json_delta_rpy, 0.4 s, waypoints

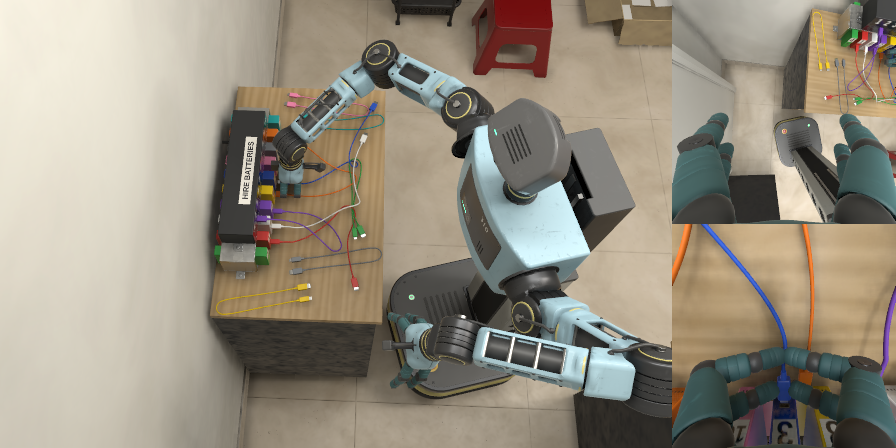R 475 -359 815, 4 -1 -100, 27 96 0, 0, tips 19 -5 108, 19 7 108, -19 12 108, -19 -12 108. L 344 227 1154, 29 -21 -93, -21 -97 15, 112, tips 19 66 131, 19 -66 131, -19 -66 131, -19 66 131. Base. Camera 522 477 2435, -8 -39 -92, -97 22 -1

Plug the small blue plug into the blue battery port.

{"right": {"position": {"x": 8.8, "y": -2.5, "z": 0.1}, "rotation": {"roll": 0.0, "pitch": -0.1, "yaw": -0.1}, "thumb": {"thumb_x": 0.0, "thumb_y": 6.8, "thumb_z": -5.0}, "index": {"index_x": 0.0, "index_y": -10.9, "index_z": -8.0}, "middle": {"middle_x": 0.0, "middle_y": -9.7, "middle_z": -6.9}, "ring": {"ring_x": 0.0, "ring_y": 11.0, "ring_z": -7.0}}, "left": {"position": {"x": -0.2, "y": -0.1, "z": 0.0}}, "base": {"forward": 0.2, "left": -0.1, "turn_left": 0.0}}
